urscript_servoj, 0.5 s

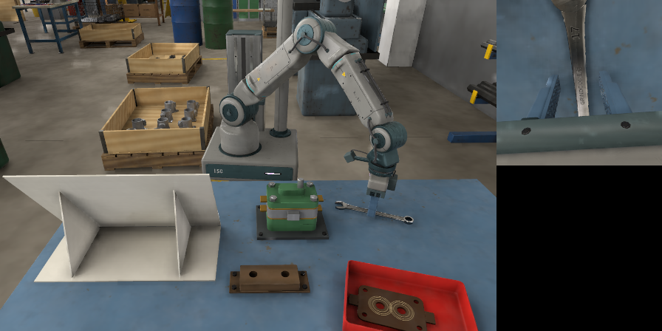R joints -65 40 -20 94 17 49 146, 404 428 23, 0 0 -100, -95 31 0, 45. Torso joints 451. Base. Camera 1234 164 635, -86 -10 -51, -11 99 -1
servoj([-1.1337, 0.6989, -0.3415, 1.6401, 0.2892, 0.8577, 2.5564])
rq_move(150)
set_torso([0.451])
set_base([0.000, 0.000, 0.0000])

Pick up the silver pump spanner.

servoj([-1.1306, 0.7159, -0.3355, 1.6502, 0.2978, 0.8234, 2.5497])
rq_move(254)
set_base([0.000, 0.000, -0.0001])
